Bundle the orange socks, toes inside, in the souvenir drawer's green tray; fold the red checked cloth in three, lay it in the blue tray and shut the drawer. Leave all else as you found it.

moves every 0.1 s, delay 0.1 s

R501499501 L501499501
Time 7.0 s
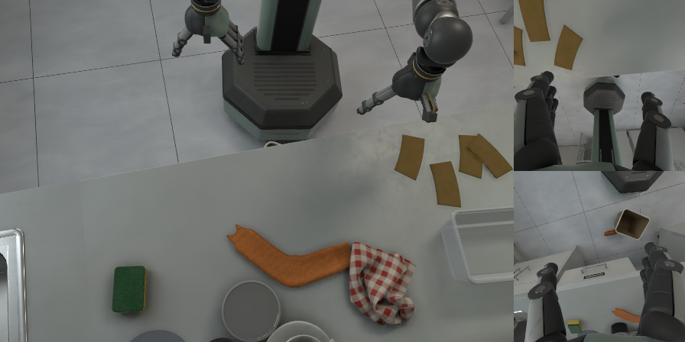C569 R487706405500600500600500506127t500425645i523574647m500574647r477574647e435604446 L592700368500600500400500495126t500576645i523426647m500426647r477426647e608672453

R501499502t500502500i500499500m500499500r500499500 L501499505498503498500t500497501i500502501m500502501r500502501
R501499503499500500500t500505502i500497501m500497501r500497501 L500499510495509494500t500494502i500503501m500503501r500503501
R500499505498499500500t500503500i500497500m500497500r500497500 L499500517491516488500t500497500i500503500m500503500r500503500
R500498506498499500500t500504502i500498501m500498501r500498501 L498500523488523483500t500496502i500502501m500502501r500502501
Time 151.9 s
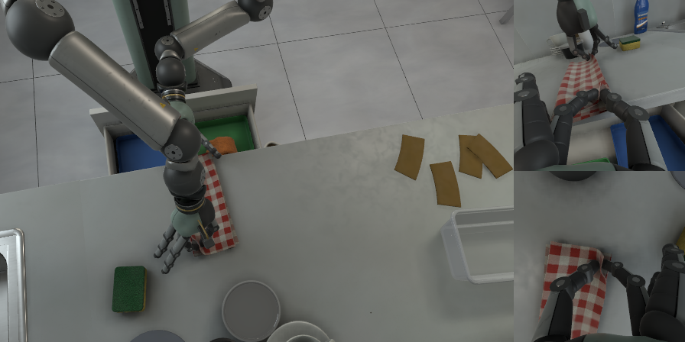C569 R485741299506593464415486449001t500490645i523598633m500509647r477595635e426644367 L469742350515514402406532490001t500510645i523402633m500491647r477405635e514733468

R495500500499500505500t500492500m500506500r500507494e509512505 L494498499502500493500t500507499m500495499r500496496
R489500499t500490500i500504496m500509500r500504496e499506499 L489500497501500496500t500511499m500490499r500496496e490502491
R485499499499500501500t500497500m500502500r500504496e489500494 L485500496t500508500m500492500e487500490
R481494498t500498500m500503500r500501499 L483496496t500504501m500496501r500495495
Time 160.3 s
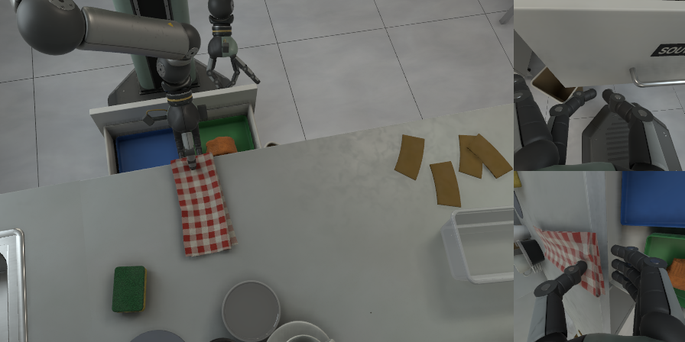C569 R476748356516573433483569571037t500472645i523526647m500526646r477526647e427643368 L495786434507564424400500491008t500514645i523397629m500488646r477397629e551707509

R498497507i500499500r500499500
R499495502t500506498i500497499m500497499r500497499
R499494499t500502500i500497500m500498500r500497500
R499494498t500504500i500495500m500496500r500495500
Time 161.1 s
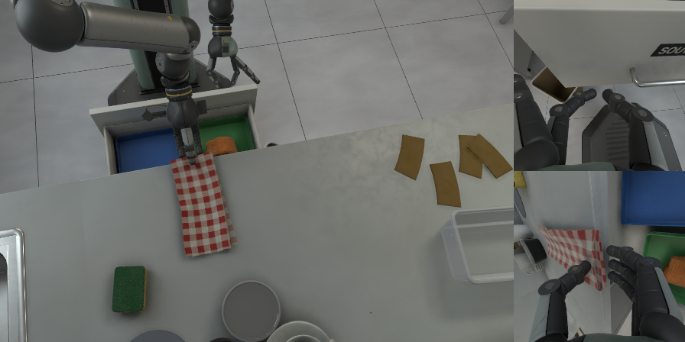C569 R476745356516573433483569571024t500479645i523518646m500520646r477518646e427641368 L495787434507564424400500491008t500514645i523397629m500488646r477397629e551707509

Ri500495500m500496500r500495500
R499498500t500504500i500495500m500496500r500495500
Rt500504500i500496500m500496500r500495500
R499498501t500504500i500497500m500496500
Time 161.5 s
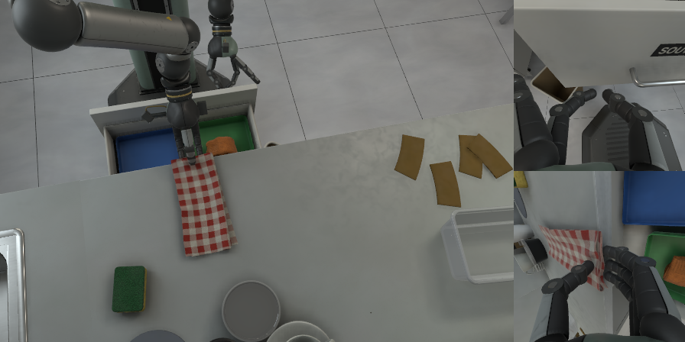C569 R476745355516573433483568571014t500484645i523512647m500515646r477513647e426641368 L495786434507564424400500491008t500514645i523397629m500488646r477397629e551707509

Rt500504500i500497500m500496500r500497500
Rt500504500m500496500
R499499501t500502500m500499500
Rt500506498i500496499m500497499r500496499
Rt500511495i500494498m500495498r500493498
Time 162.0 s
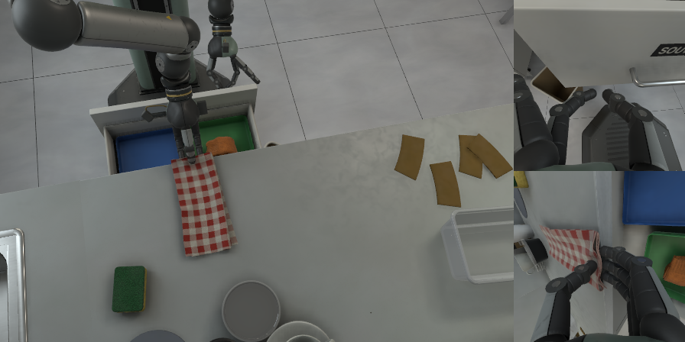C569 R476745355516573433483568571006t500488645i523509646m500511646r477510646e426641368 L495787434507564424400500491008t500514645i523397629m500488646r477397629e551707509

Ri500494498
Rt500506497m500496499
Rt500504499i500499500m500497499r500499500
Rt500502499r500501500
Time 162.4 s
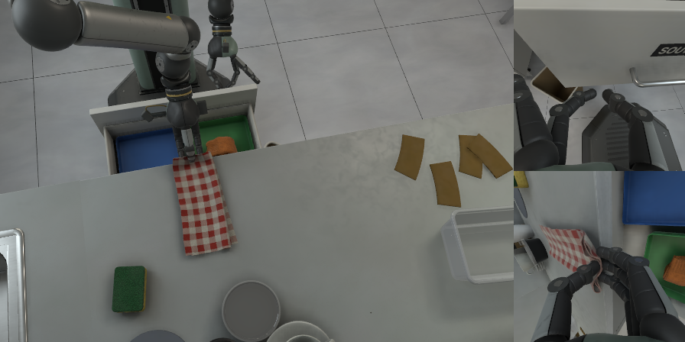C569 R476745355516573433483568571001t500492643i523504645m500511646r477504645e426641368 L495787434507564424400500491008t500514645i523397629m500488646r477397629e551707509

Rt500501500i500501501m500497500
Rt500500501m500498500r500502501
Rt500499501i500502501
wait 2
R498499500
Rm500499500
Rt500499501
R499500501
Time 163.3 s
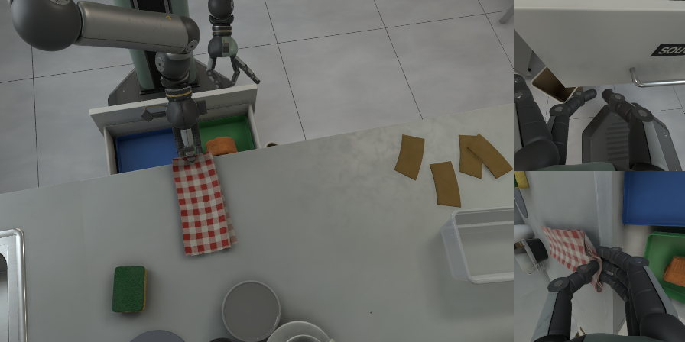C569 R476745355516573433483569571003t500490645i523505646m500511647r477506646e426641368 L495786434507564424400500491008t500514645i523397629m500488646r477397629e551707509

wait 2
R498499504
R497499507i500501501
R497499508
R497499507
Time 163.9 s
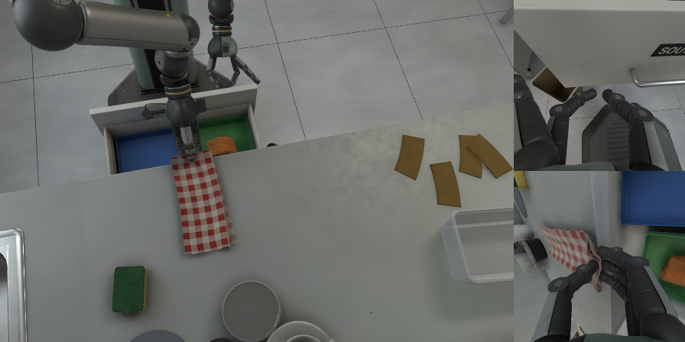C569 R476745357516573433483568571004t500490645i523506647m500510647r477506646e427641368 L495787434507564424400500491008t500514645i523397629m500488646r477397629e551707509

Ri500501500r500502501
R499498500t500499500i500502500r500503501
R500498498t500496500i500507500m500503500r500507501
R500498498t500499500i500503500m500499500r500503500
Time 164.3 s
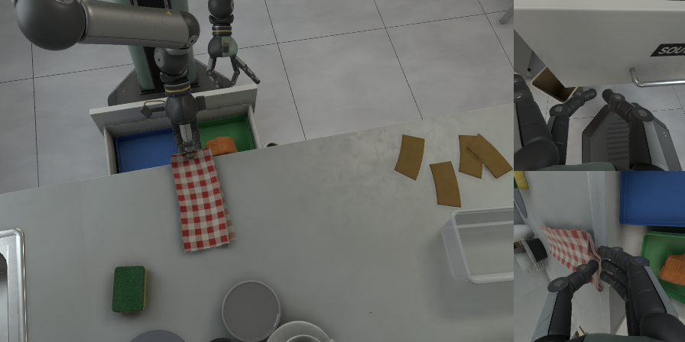C569 R476744358516573433483568571005t500489645i523509647m500511647r477509647e427641368 L495786434507564424400500491008t500514645i523397629m500488646r477397629e551707509

R500498498t500496500i500505500m500503500r500504500
R500498498t500499500i500501500m500501500r500501500
R500499496t500496500i500504500m500504500r500504500
R500499495t500499500i500501500m500501500r500501500
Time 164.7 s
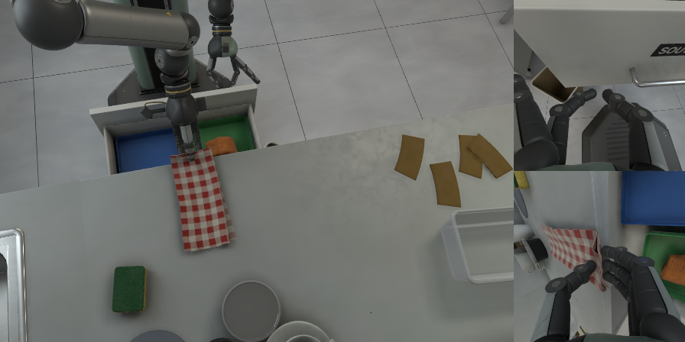C569 R476744356516573433483568571010t500486645i523512647m500513647r477512647e427641368 L495786434507564424400500491008t500514645i523397629m500488646r477397629e551707509

R500500495t500496500i500504500m500504500r500504500e499496500
R500501496t500499500i500501500m500501500r500501500e500498500
R500502499t500499500i500501500r500501500
hold
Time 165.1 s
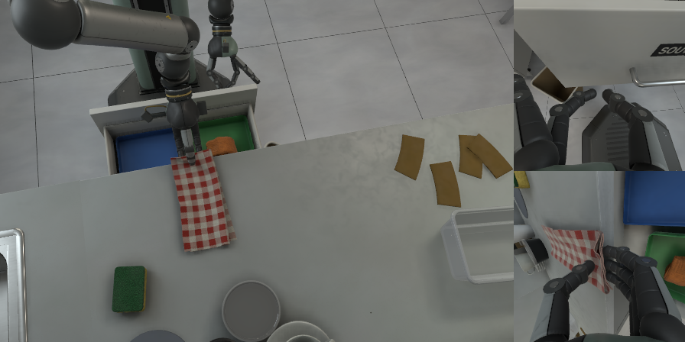C569 R476745355516573433483568571014t500484645i523515647m500515647r477515647e426640368 L495787434507564424400500491008t500514645i523397629m500488646r477397629e551707509

hold
R499500501t500502500i500498500m500498500r500498500
R498500502t500503499i500499500m500499500
R498499502t500506498i500497499m500497499r500497499
Rt500503500i500497500m500497500r500497500
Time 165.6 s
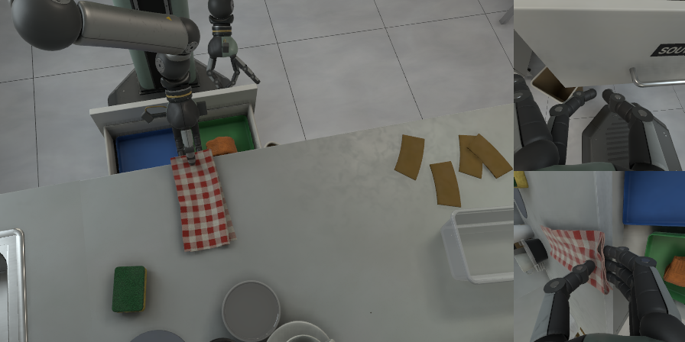C569 R476745355516573433483568571011t500485645i523514647m500514647r477513647e426640368 L495787434507564424400500491008t500514645i523397629m500488646r477397629e551707509

R499498501t500501500i500499500m500499500r500499500
Rt500505498i500498499m500497499r500497499
R499499501t500501500i500498500m500498500r500498500
Rt500502500i500499500r500498500
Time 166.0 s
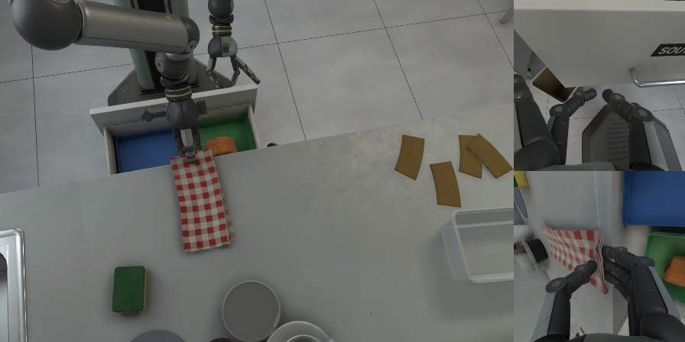C569 R476745355516573433483568571004t500490644i523511646m500511646r477510646e426640368 L495786434507564424400500491008t500514645i523397629m500488646r477397629e551707509

Rt500506498i500497499m500497499r500497499
Rt500511495i500494498m500494498r500494498
Rt500509496i500495498r500495498
Rt500506497i500498499m500495498r500497499
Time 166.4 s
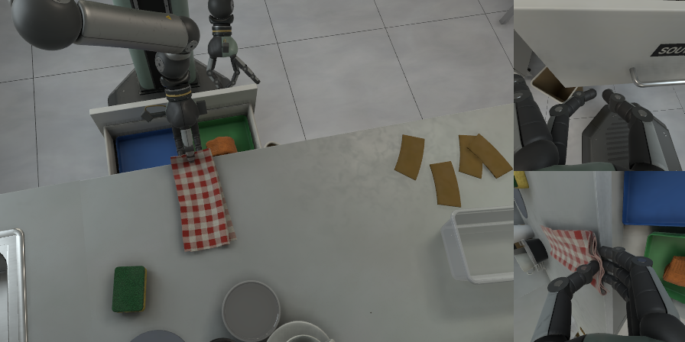C569 R476745355516573433483568571001t500492643i523507645m500511646r477506645e427640368 L495787434507564424400500491008t500514645i523397629m500488646r477397629e551707509

Rt500505498r500499500
Rt500504499i500500501m500495499r500501501
R499497501t500503499i500501501m500496499
R499490501502500501500t500502499
R499481500504500501500t500502499r500501500
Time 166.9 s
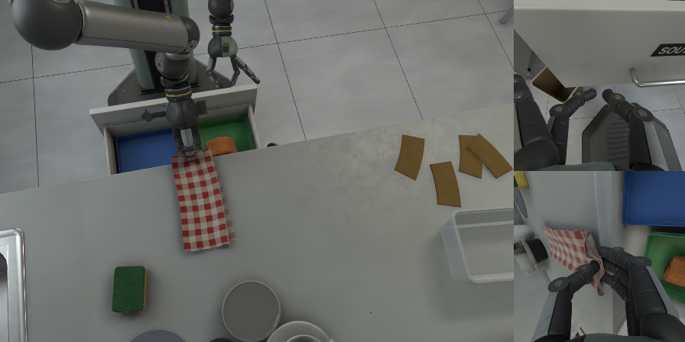C569 R476744355515573434483568571002t500492644i523508645m500511647r477506646e426639368 L495787434507564424400500491008t500514645i523397629m500488646r477397629e551707509

R499473500506500501500t500501500m500497499
R499467500507500502500t500500501i500501500r500502500e486463500
R500464500508500502500i500501501r500502501e485458503
R501462499509500502500i500501501m500498500e479464501
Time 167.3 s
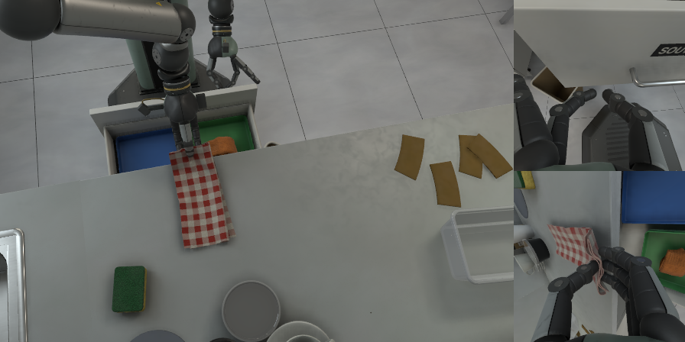C569 R476732355514579441481561577003t500491644i523508646m500511647r477507646e419625367 L495786434507564424400500491008t500514645i523397629m500488646r477397629e551707509

R501460496510500502500
R501458492511499501500
R501457490512499501500m500497499r500499500
R501456489512499501500
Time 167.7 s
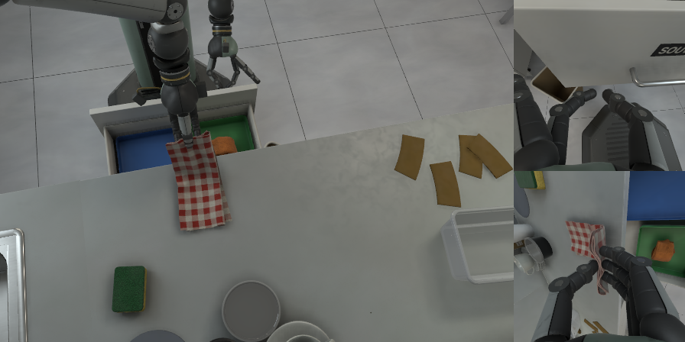C569 R477718354512587452480550584003t500491645i523509647m500511647r477509646e410616367 L495787434506564424400500491008t500514645i523397629m500488646r477397629e551707509

R500456490512499501500
R498457492512499501500e481478506
R493459495510499501500e484470513
R486461500508500502500e483473513
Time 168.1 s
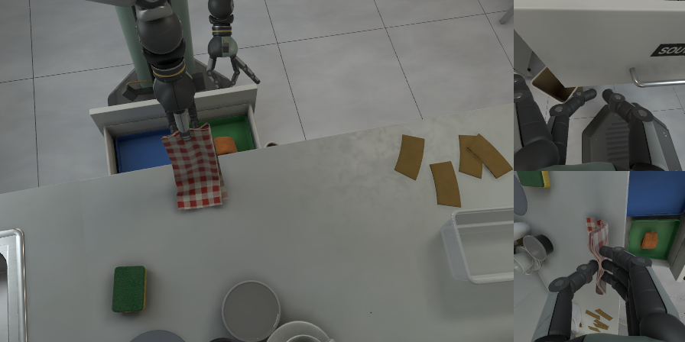C569 R477697349512595470478532592003t500491645i523509647m500511647r477508646e397604370 L495786434507564424400500491008t500514645i523397629m500488646r477397629e551707509

R479466506508500502500e480482508
R475475511507500502500e476485507
R471489518505500501500e475484509
R470500524503500501500e474490506
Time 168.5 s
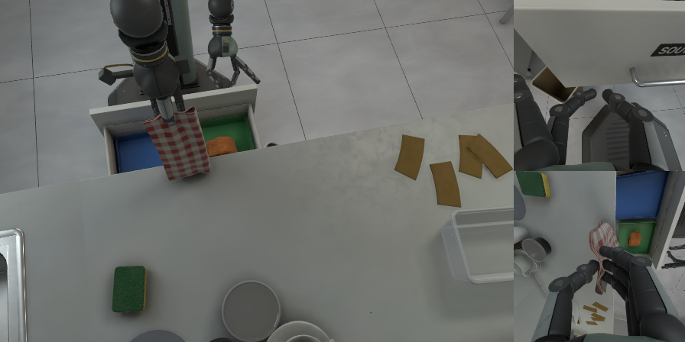C569 R468684352510598481477521595003t500491645i523509647m500511647r477508646e387596374 L495787434506564424400500491008t500514645i523397629m500488646r477397629e551707509

R470505527503500500500e473497502
R471510527503500500500
R471512526
R473515525502500500500
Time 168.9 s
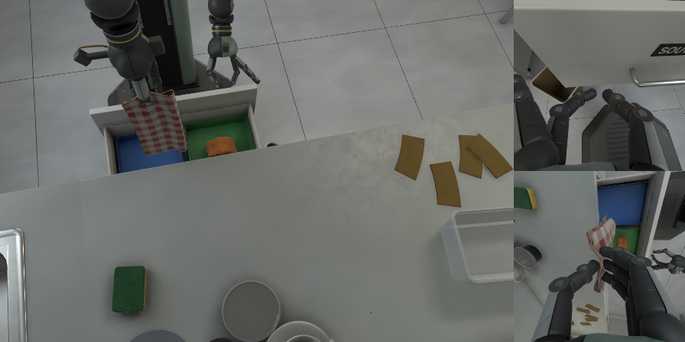C569 R456688364510598484477518596003t500491645i523509647m500511647r477508646e376596375 L495786434507564424400500491008t500514645i523397629m500488646r477397629e551707509

R476519524503500500500
R478524523503500501500
R481529520503500501500
R485532518e499514491
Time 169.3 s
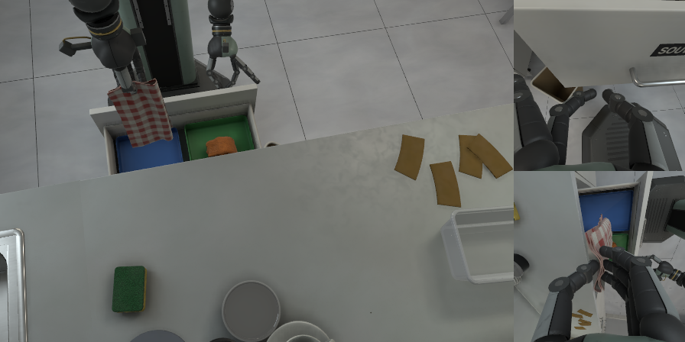C569 R447695374510599487477515596003t500491645i523509647m500511647r477508646e371600373 L495786434507564424400500491008t500514645i523397629m500488646r477397629e551707509

R489534515502500500500e503521487
R491535512502500501500e505526485
R492537511502500501500e508526486
R493538510e509525487
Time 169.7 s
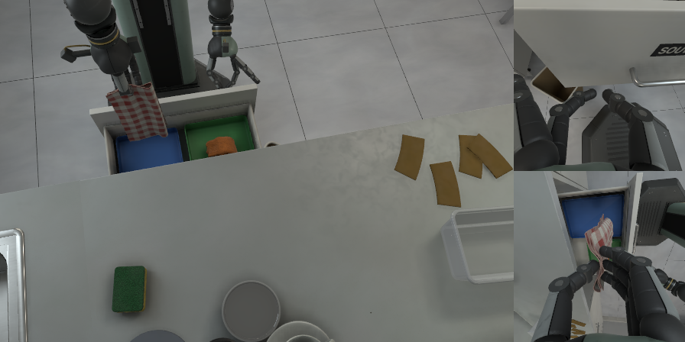C569 R442710380509599491477511597003t500491645i523509647m500511647r477508646e371609368 L495786434507564424400500491008t500514645i523397629m500488646r477397629e551707509

R494538511501500500500e510526488
R494537511502500500500e508527489
R493536510e509527491
R494533508501500500500
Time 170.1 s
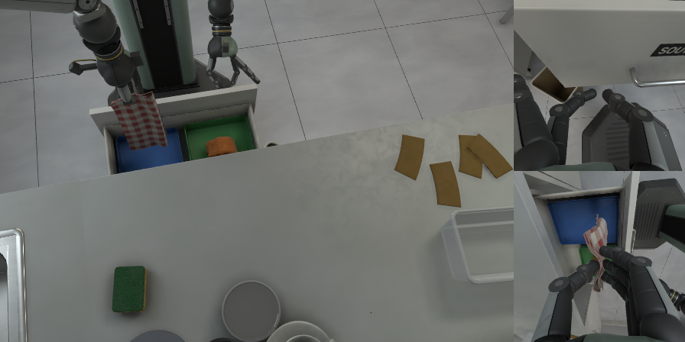C569 R440727385509599493477509597003t500491645i523509647m500511647r477508646e375620363 L495786434507564424400500491008t500514645i523397629m500488646r477397629e551707509

R495525507501500500500
R496516505
R498507503
hold
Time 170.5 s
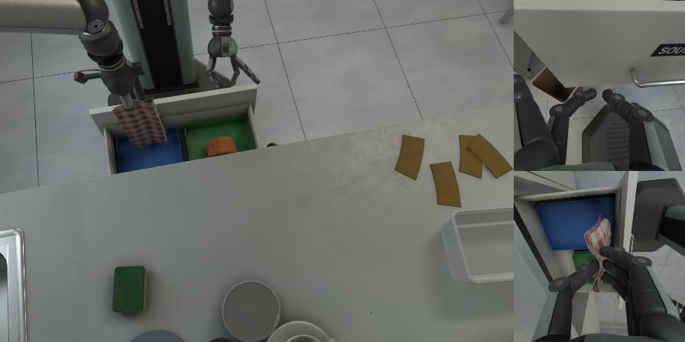C569 R438739388508600494477507597003t500491645i523509647m500511647r477508646e377629360 L495786434507564424400500491008t500514645i523397629m500488646r477397629e551707509

hold
hold
hold
hold
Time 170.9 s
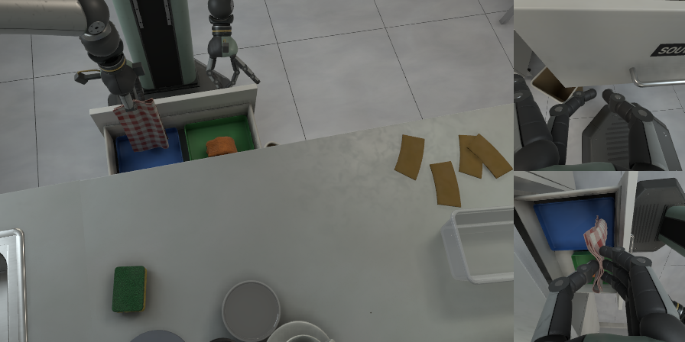C569 R438739388508599494477507597003t500491645i523509647m500511647r477508646e377629360 L495786434507564424400500491008t500514645i523397629m500488646r477397629e551707509

hold
hold
hold
hold
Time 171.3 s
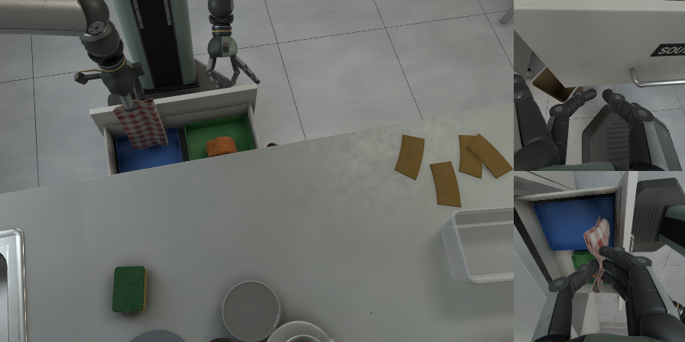C569 R438739388508599494477507597003t500491645i523509647m500511647r477508646e377629360 L495786434507564424400500491008t500514645i523397629m500488646r477397629e551707509

hold
hold
hold
hold
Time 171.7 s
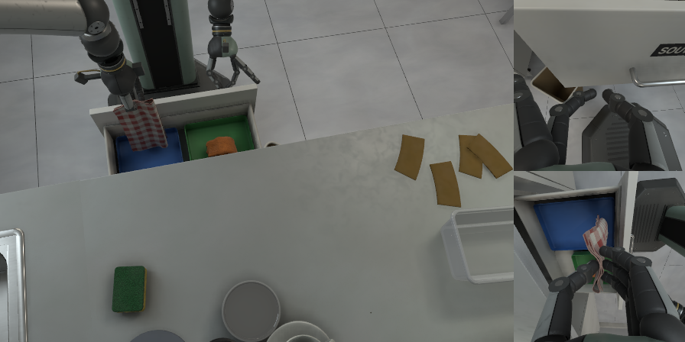C569 R438739388508599494477507597003t500491645i523509647m500511647r477508646e377629360 L495786434507564424400500491008t500514645i523397629m500488646r477397629e551707509

hold
hold
hold
hold
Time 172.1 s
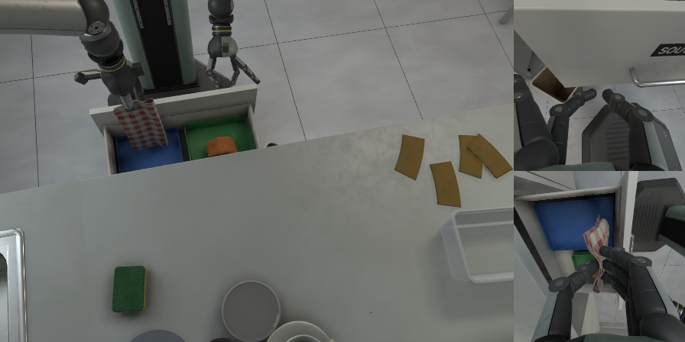C569 R438739388508599494477507597003t500491645i523509647m500511647r477508646e377629360 L495786434507564424400500491008t500514645i523397629m500488646r477397629e551707509

hold
hold
hold
hold
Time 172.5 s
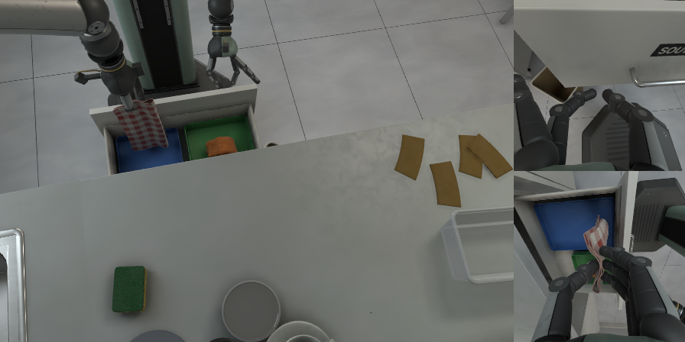C569 R438739388508599494477507597003t500491645i523509647m500511647r477508646e377629360 L495786434507564424400500491008t500514645i523397629m500488646r477397629e551707509

R498504503500500501500
R497510504
R497516505499500502500
R497521504498500503500
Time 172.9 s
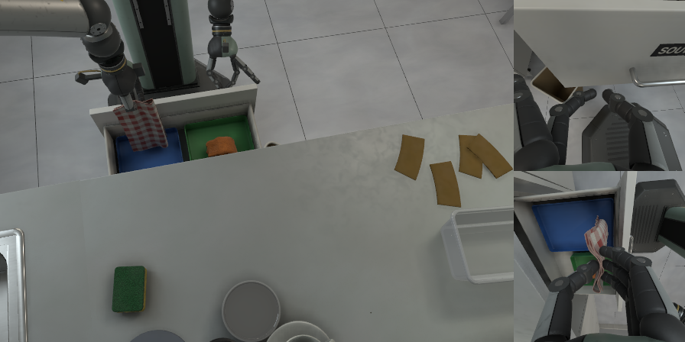C569 R437742389507600494477507597003t500491645i523509646m500511647r477508646e380633359 L495786434507564424400500491008t500514645i523397629m500488646r477397629e551707509

R500524497496500502500
R502524488494500500500
R504524483493500499500e511515499
R504524480493501499500
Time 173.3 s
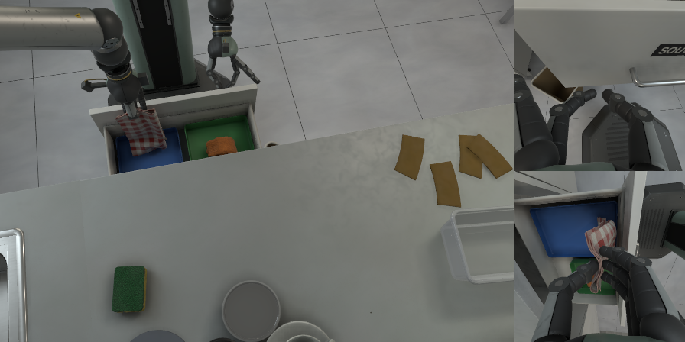C569 R438752386505599488477513596003t500491645i523509647m500511647r477508646e386640358 L495786434507564424400500491008t500514645i523397629m500488646r477397629e551707509

R505523479493501499500
R506524478493500499500
R506524477492500498500
R506524477492500498500e494529499
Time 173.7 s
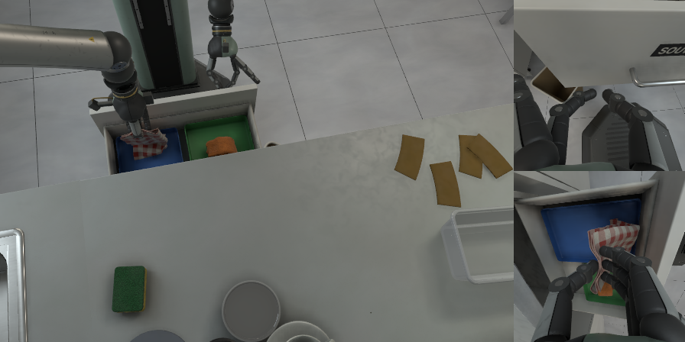C569 R440761377505598479478521595003t500491645i523509647m500511647r477508646e388646358 L495786434507564424400500491008t500514645i523397629m500488646r477397629e551707509

R505523478493500499500e494531502
R504523478492500499500e494528501
R505522479491500498500e495529504
R505521480491501498500e497526504
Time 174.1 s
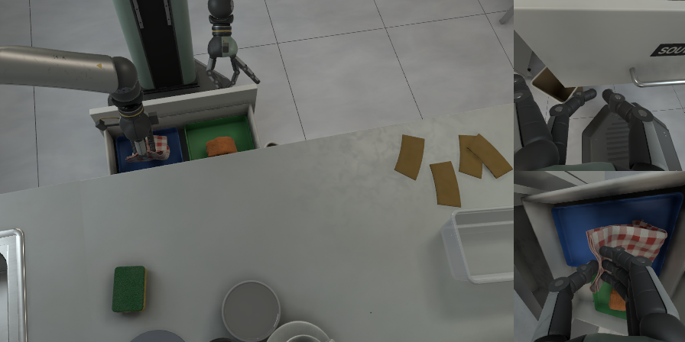C569 R442773365507594467478534591003t500491645i523509647m500511647r477508646e386661359 L495787434507564424400500491008t500514645i523397629m500488646r477397629e551707509

R505520480491501498500e496526505
R505520481490500498500e498525506
R504521481490500498500e499523506
R505521480491500498500e497523507
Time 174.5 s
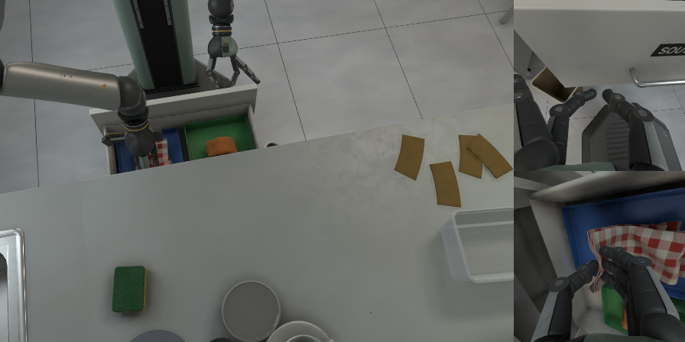C569 R445782356508588454479547586003t500491645i523509647m500511647r477508646e385672361 L495786434507564424400500491008t500514645i523397629m500488646r477397629e551707509

R505519481492501498500e500519506
R504517482492501498500e506513505
R504515483493500498500e505510504
R504513484495499499500e499511504
